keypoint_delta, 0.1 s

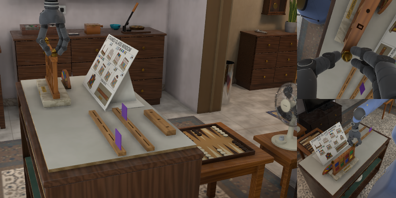R -397 348 1550, 0 100 0, 74 0 67, 21, tips 0 -24 177, 15 18 178, -15 22 177. Base. Camera 610, 1 34 94, 100 -4 0

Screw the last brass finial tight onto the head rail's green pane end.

R500500500507499488495500512t500499500i500505500m500502500 B500500500
